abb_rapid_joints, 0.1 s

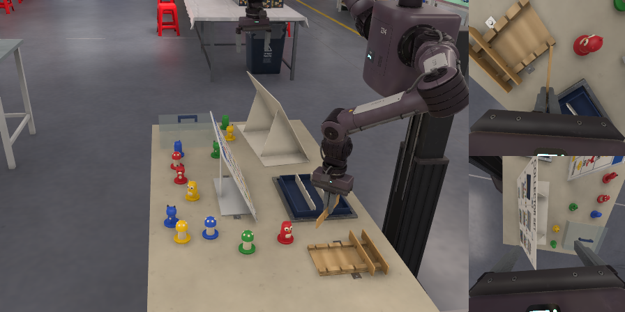R joints 147 43 -147 94 -76 37 -162, 496 -339 414, 0 0 -100, 95 31 0, 110. L joints 87 71 -122 116 -58 -16 2, 342 316 92, 0 1 -100, 78 -63 0, 3. Torso joints 841. Base. Camera 755 1404 840, -10 -88 -46, -99 10 3
T_ROB_R: MoveAbsJ [147.3,42.6,-146.7,94.4,-76.3,37.3,-162.0], vmax, fine, tool0;
T_ROB_R: g_MoveTo 110.0;
T_ROB_L: MoveAbsJ [86.6,71.2,-121.9,116.0,-58.3,-15.9,1.7], vmax, fine, tool0;
T_ROB_L: g_MoveTo 3.2;
Set_torso [841.0];
Set_base [0.0,0.0,0.0];

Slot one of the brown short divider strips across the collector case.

T_ROB_R: MoveAbsJ [147.5,42.7,-146.7,94.5,-76.5,37.3,-162.0], vmax, fine, tool0;
T_ROB_L: MoveAbsJ [86.9,61.4,-121.7,120.5,-60.3,-18.3,-1.8], vmax, fine, tool0;
T_ROB_L: g_MoveTo 0.4;
Set_torso [840.2];
